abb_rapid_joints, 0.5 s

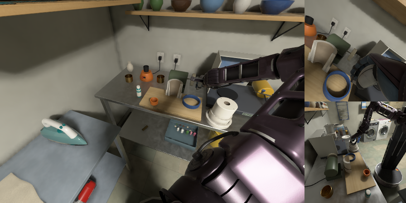R joints 20 120 -55 109 -138 33 -71, 346 -591 187, 23 -9 -97, 48 -85 19, 0, tips 14 37 100, 19 49 103, 5 49 102, -8 34 54, -18 33 49. Torso joints 706. Base. Head -40 43. Camera 113 -57 572, 56 -47 -68, -64 -77 0
MoveAbsJ [19.7,120.2,-55.1,108.9,-138.1,33.5,-70.7], vmax, fine, tool0;
g_MoveTo 0.0;
Set_thumb [13.9,37.5,100.3];
Set_index [19.1,49.0,103.2];
Set_middle [5.2,49.0,102.5];
Set_ring [-8.4,33.6,54.4];
Set_little [-17.7,33.3,48.9];
Set_torso [705.9];
Set_base [0.0,0.0,0.0];
Set_head [-40.1,43.0];

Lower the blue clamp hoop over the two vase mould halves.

MoveAbsJ [38.6,115.5,-75.5,106.4,-161.5,22.8,-76.8], vmax, fine, tool0;
g_MoveTo 18.9;
Set_thumb [12.8,23.3,104.4];
Set_index [19.6,54.6,105.2];
Set_middle [5.6,55.1,105.4];
Set_ring [-8.4,33.8,56.1];
Set_little [-18.1,32.3,50.0];
Set_base [-0.1,0.0,0.0];
